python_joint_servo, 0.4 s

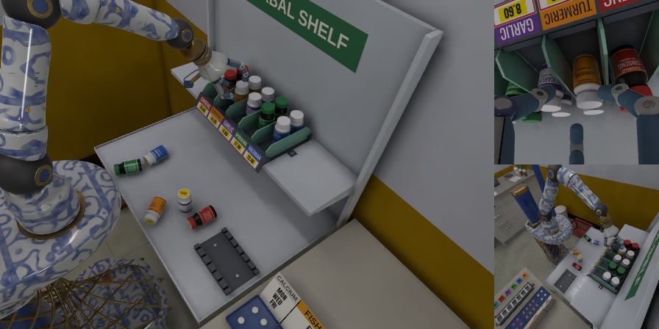R joints -36 26 -31 101 -4 21 -28, 656 60 1074, 60 -13 -79, 61 71 35, 58, tips 0 -37 147, 32 18 146, -32 19 146. Torso joints 569. Base. Camera 142 -658 1728, 42 50 -76, 81 -59 5
arm.servo_j([-0.626, 0.456, -0.538, 1.762, -0.074, 0.365, -0.487])
arm.gripper.move(0.058)
arm.move_thumb(0.000, -0.037, 0.147)
arm.move_index(0.032, 0.018, 0.146)
arm.move_middle(-0.032, 0.019, 0.146)
torso.move(0.569)
base.move(0.000, 0.000, 0.000)

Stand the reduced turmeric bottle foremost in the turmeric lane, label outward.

arm.servo_j([-1.011, 0.522, -0.890, 1.898, -0.122, 0.571, 0.033])
arm.move_index(0.032, 0.019, 0.146)
